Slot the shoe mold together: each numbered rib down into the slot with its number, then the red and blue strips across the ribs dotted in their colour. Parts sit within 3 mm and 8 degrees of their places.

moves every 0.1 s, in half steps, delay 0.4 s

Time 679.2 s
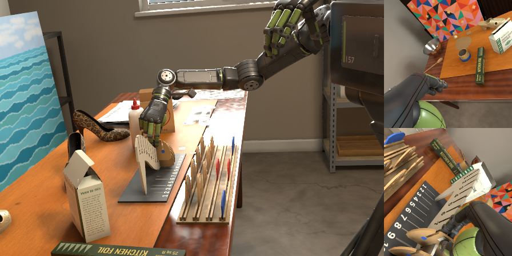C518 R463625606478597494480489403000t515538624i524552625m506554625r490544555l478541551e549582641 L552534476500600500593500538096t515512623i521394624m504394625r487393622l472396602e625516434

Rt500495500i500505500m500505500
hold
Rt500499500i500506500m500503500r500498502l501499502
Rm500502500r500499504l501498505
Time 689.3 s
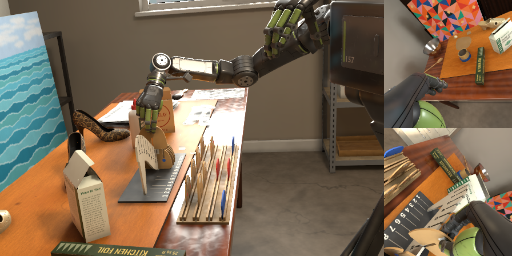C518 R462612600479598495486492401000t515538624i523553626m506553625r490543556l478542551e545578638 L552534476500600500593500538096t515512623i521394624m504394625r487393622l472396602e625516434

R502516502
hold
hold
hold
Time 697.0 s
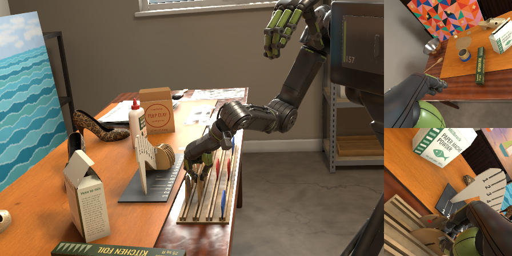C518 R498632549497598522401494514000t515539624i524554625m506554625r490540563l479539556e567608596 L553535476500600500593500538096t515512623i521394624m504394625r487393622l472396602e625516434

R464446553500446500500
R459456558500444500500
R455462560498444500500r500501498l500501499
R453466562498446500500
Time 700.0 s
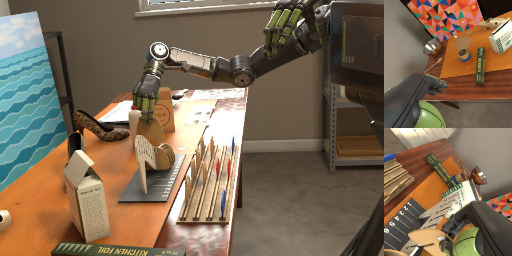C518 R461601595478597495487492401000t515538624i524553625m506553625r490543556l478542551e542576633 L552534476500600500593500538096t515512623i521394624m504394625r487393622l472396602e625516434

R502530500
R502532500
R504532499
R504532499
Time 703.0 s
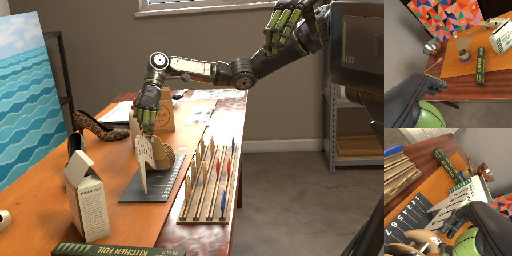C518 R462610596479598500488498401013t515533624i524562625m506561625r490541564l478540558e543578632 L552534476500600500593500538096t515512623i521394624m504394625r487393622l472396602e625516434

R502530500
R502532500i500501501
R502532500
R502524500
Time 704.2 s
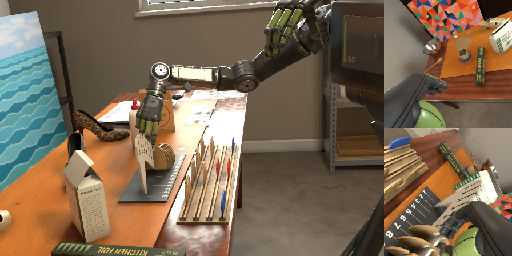C518 R462619597479598501488499401012t515533624i523559625m506560625r490540566l478539560e544581632 L553534476500600500593500538096t515512623i521394624m504394625r487393622l472396602e625516434

R541494477500550500500i500499499
R543502474500554500500
R539504473500556500500i500499500
R539506473500556498500
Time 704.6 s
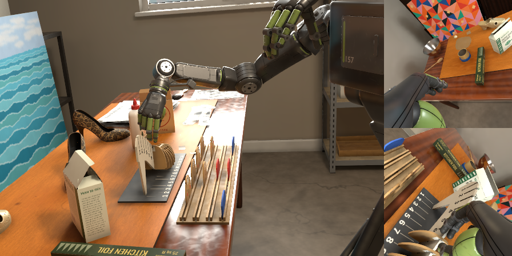C518 R465616596480598505477500403013t515533624i524562626m506561625r490540566l478539560e547583634 L552535476500600500593500537096t515512623i521394624m504394625r487393622l472396602e625516434

R539506473500556498500
R539506473502556500500
R539504475502556500500
R539504477500556500500
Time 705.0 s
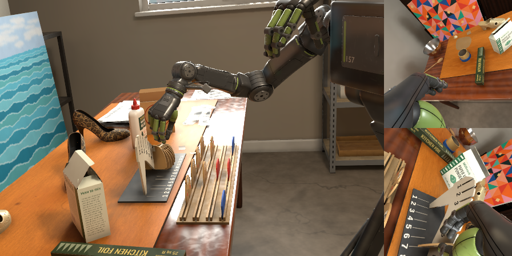C518 R474617591483598513440500420013t515533624i524561625m506561625r490540566l478539560e556592638 L553534476500600500593500538096t515512623i521394624m504394625r487393622l472396602e625516434

R537506477500556500500
R535506475500556500500
R535510477502556500500
R534516480502554498500
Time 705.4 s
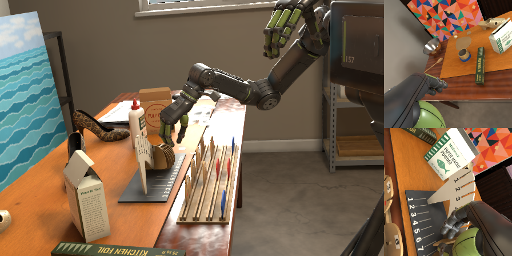C518 R482618585490598518413500451013t515533624i524561625m506561625r490540566l478539560e561599634 L552534476500600500593500538096t515512623i521394624m504394625r487393622l472396602e625516434

R528522482502546498500
R519530490500536500500
R510526497500522500500
R504514501
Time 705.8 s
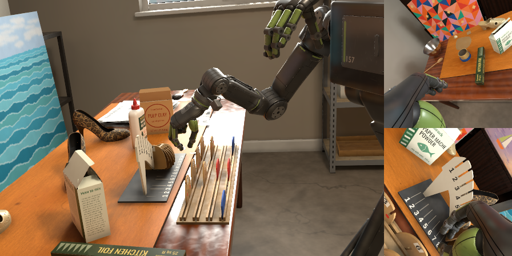C518 R490621580498598521400500491013t515533624i524561625m506561625r490540566l478539560e564605623 L553534476500600500593500538096t515512623i521394624m504394625r487393622l472396602e625516434

hold
hold
hold
hold
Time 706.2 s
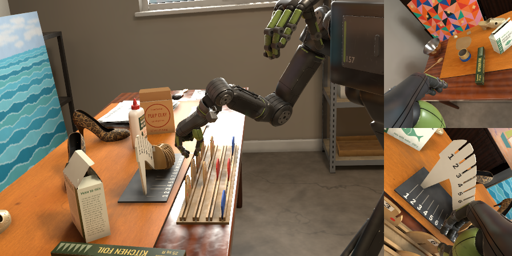C518 R494626578504598520401501514013t515533624i524561625m506561625r490540566l478539560e567608615 L553535476500600500593500538096t515512623i521394624m504394625r487393622l472396602e625516434

hold
R500498502
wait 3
R502512504
R502526504
R502536504
R502534502t500505500i500495500m500495500
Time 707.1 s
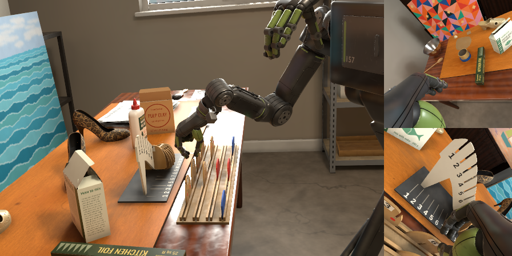C518 R493626578504598521401501514013t515533624i524561625m506561625r490540566l478539560e567608615 L553534476500600500593500538096t515512623i521394624m504394625r487393622l472396602e625516434

R502522500
R502506500t500505500i500495500m500495500
Rt500505500i500495500m500495500
Rt500505500i500495500m500495500
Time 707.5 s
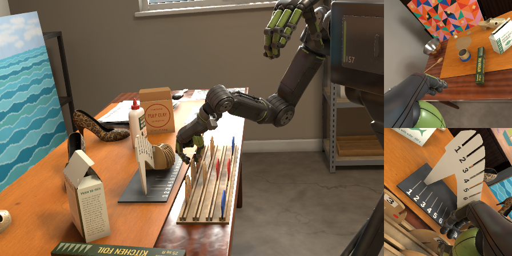C518 R493632579504598521401501514012t515533624i524561625m506561625r490540566l478539560e569609615 L553534476500600500593500538096t515512623i521394624m504394625r487393622l472396602e625516434

Rt500502499i500499499m500499499
R500498502500502500500t501507497i499498498m500498498r500500499l500500499
Rt501511495i499497498m500497497r500500497l501500497
R500494500500498502500t501512495i499495498m499495497
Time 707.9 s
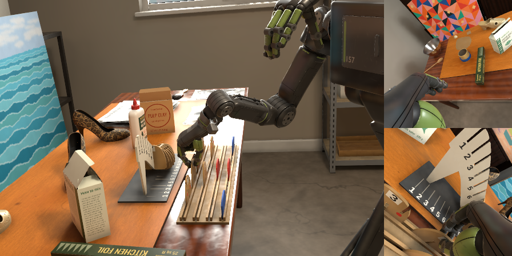C518 R494634579504598521401501514002t515538625i524555626m506555626r490540566l478539560e570610616 L553534476500600500593500538096t515512623i521394624m504394625r487393622l472396602e625516434

R500472502500492502500t501510496r500500497l501501497
R498450502498482500500r500500497l501501497
R489438505498466502500m500495498r500500497
R479438509498452502500t501510497r500500497l500500498
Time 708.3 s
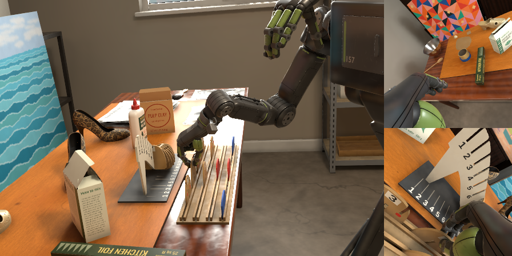C518 R493634579504598521401501514000t515540624i524555625m507555625r490540564l479539558e570610615 L553535476500600500593500538096t515512623i521394624m504394625r487393622l472396602e625516434

R471440514498446502500r500500497l500500498
R466444514498444502500
R462448515496444502500r500501498l500501498
R460450515496444502500
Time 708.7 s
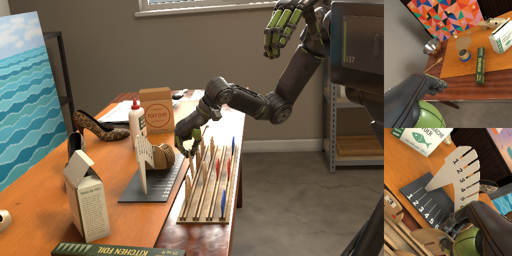C518 R491624579499598521400499495000t515540624i524555625m506554625r490540561l479540555e567608619 L553535476500600500593500537096t515512623i521394624m504394625r487393622l472396602e625516434

R462450515496446502500
R462448515496446502500r499501499l500501499
R462446515498444502500
R462448515498444502500
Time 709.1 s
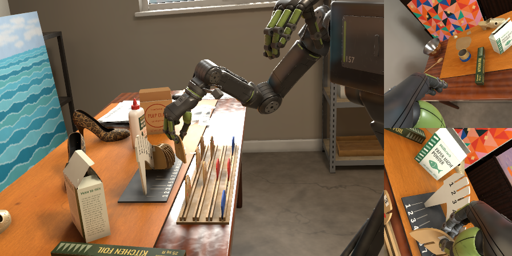C518 R483613582489598517411498455000t515540624i524555625m506554625r491540558l479540552e561601629 L552534476500600500593500538096t515512623i521394624m504394625r487393622l472396602e625516434

R462448515496444502500i498494498r500501499
R460450515496444502500
R456458516497444504500
R454470516497448504500
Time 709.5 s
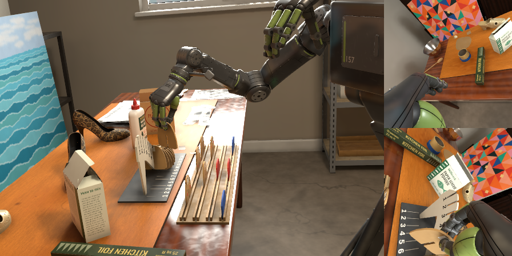C518 R474602585483598510437496423000t515540624i524555625m506554625r490541557l478542551e553591635 L552534476500600500593500538096t515512623i521394624m504394625r487393622l472396602e625516434

R469498512498464502500
R487524506500480502500
R498524502500490502500
hold
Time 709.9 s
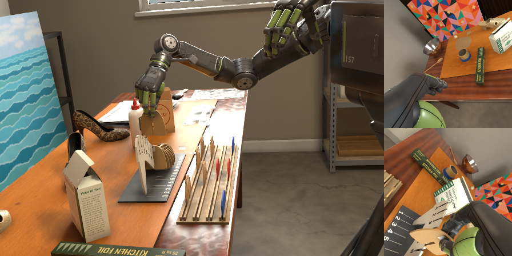C518 R464593588479598499473493404000t515540624i523554625m506554625r490542556l478542551e543579633 L552534476500600500593500538096t515512623i521394624m504394625r487393622l472396602e625516434

hold
R502498500
hold
R502506498502500500500
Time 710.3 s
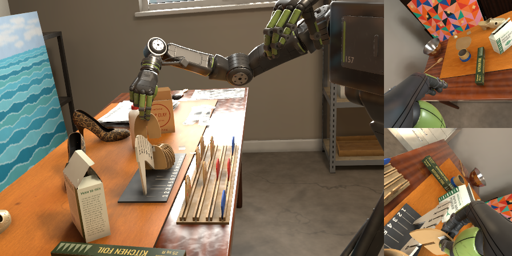C518 R460596589479598495487492401000t515540624i523554625m506554625r490542556l478542551e539574630 L552534476500600500593500538096t515512623i521394624m504394625r487393622l472396602e625516434

R502514498504498498500
R502522498
R502526500502500500500
R502532500
R502532500
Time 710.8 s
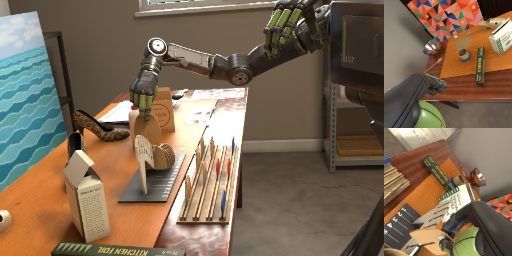C518 R460597589478598496487493401000t515540624i523554625m506554625r490542556l478542551e539574630 L552534476500600500593500538096t515512623i521394624m504394625r487393622l472396602e625516434

R504536499
R504536501
R502530502
R502522502
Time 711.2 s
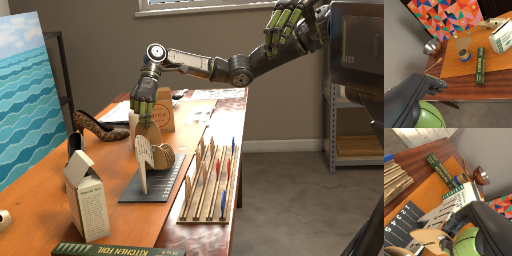C518 R460602588479598497488494401000t515540624i523554625m506554625r490542556l478542551e540576629 L553534476500600500593500538096t515512623i521394624m504394625r487393622l472396602e625516434

R502520500
R502518500
R502512502
hold
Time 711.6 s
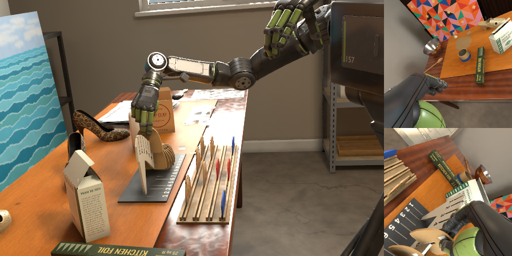C518 R460609588479598497488495401000t515540624i523554625m506554625r490542556l478542551e541578628 L552534476500600500593500538096t515512623i521394624m504394625r487393622l472396602e625516434

hold
hold
Rt501505499i500497499m500497499
Rt501500500i500499500m500499500
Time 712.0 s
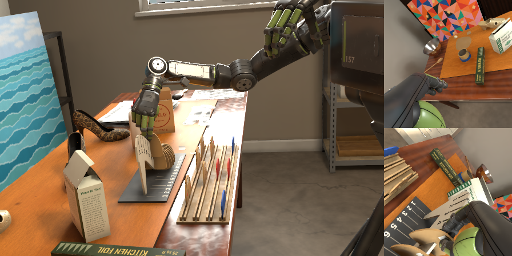C518 R460612588479598497488495401000t515540624i523554625m506554625r490542556l478542551e541579628 L553534476500600500593500538096t515512623i521394624m504394625r487393622l472396602e625516434

Rt500498500i500502500m500502500
Rt500496500i500504500m500504500
Rt500496500i500504500m500505500
Rt500497500m500503500
Ri500503500
Ri500503500
R502482498i500503500
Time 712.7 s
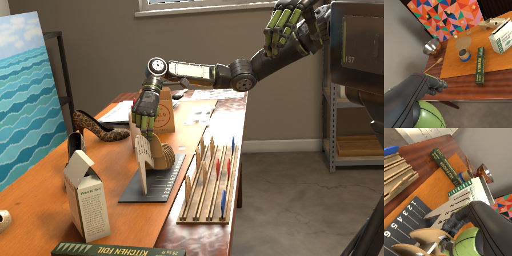C518 R460613589480598497488495401005t515537624i523556625m506557625r490542556l478542551e542579628 L552534476500600500593500538096t515512623i521394624m504394625r487393622l472396602e625516434

R502456498504500501500i500503501
R505450505508502501500m500501500r500499502l500499501
R508468519508502499500t500499500i500500501r500499504l501497503
R509490521i500499500l500498505
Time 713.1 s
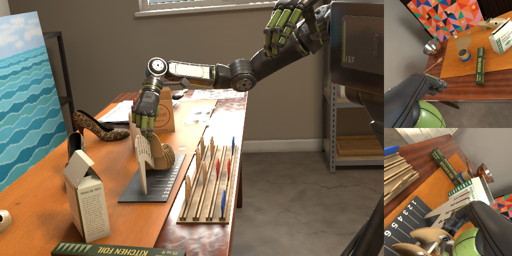C518 R460613589480598497488495401009t515535624i523559625m506559625r490542556l478542551e542579628 L552534476500600500593500537096t515512623i521394624m504394625r487393622l472396602e625516434

R503500512r500499506l500499503
R502510502t500499500l500500502
R502520498r500499504l501500502
R504528499
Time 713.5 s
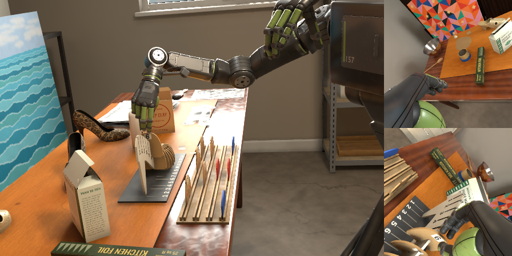C518 R461605591480598502487499401011t515534624i523561626m506560625r490541559l479540553e541577630 L553534476500600500593500538096t515512623i521394624m504394625r487393622l472396602e625516434

R502534502r500500502l500500502
R502536502i501502500l500500502
R502536502
R502528500i501503501
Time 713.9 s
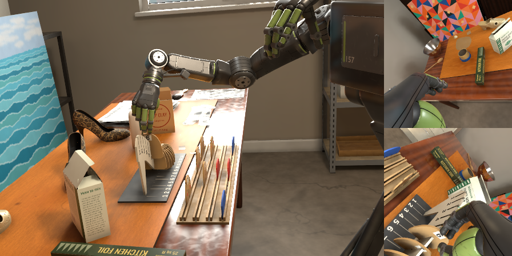C518 R461608592480598502487499401011t515533624i523559625m506560625r490540564l479539557e541577630 L553534476500600500593500538096t515512623i521394624m504394625r487393622l472396602e625516434

Rl500500501
hold
Ri501504501
hold
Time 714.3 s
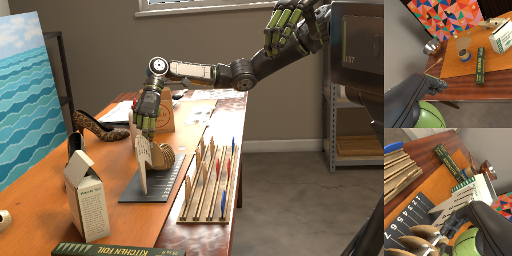C518 R461615592480598502487499401012t515533624i524559625m506560625r490540566l479539559e542579630 L552534476500600500593500538096t515512623i521394624m504394625r487393622l472396602e625516434

R507498505502502500500i501505501
R516480512502506500500
R527474525500518500500i500503501
R539486539500538500500i499499500
R548504548502552500500i499497500
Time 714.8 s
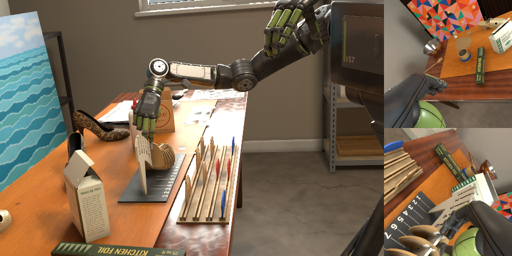C518 R461615592480598502487499401011t515533624i524559625m506560625r490540566l478539559e542580629 L553534476500600500593500538096t515512623i521394624m504394625r487393622l472396602e625516434

R551512550502554500500
R548514548500554498500
R548514546500556498500
R548514546500554500500e561526533
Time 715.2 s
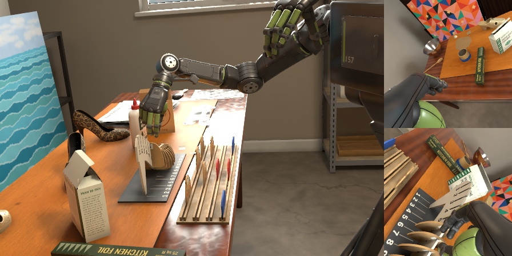C518 R467612598481598507467500406013t515533624i524563626m506560625r490540566l478539559e548584638 L552535476500600500593500537096t515512623i521394624m504394625r487393622l472396602e625516434

R548514546502554500500
R548516548502554498500
R548514548502556498500
R548514548500556498500
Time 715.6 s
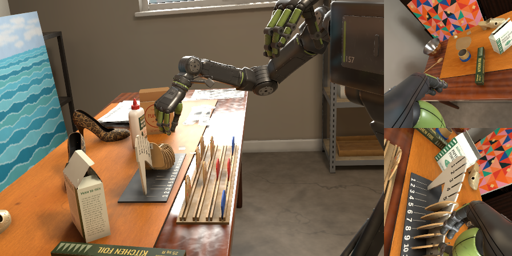C518 R478616610485598514432501427012t515533624i523561626m506560625r490540566l478539559e563590650 L552534476500600500593500538096t515512623i521394624m504394625r487393622l472396602e625516434

R548516548500554498500
R548516548502554498500
R548516548502554498500
R542518543502548498500
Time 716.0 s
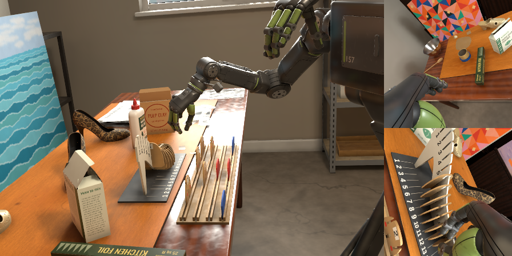C518 R488619620493598519408501460012t515533624i523560626m506560625r490540566l478539559e575595654 L553534476500600500593500538096t515512623i521394624m504394625r487393622l472396602e625516434

R530524530502536498500
R518522518502524500500
R509510507
hold
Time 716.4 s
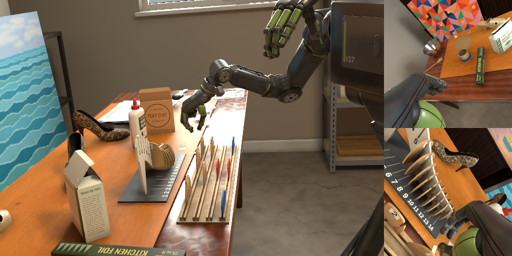C518 R498623631502598520400502499012t515533624i523560626m506560625r490540566l478539559e585600654 L552534476500600500593500538096t515512623i521394624m504394625r487393622l472396602e625516434

hold
hold
hold
R502498498
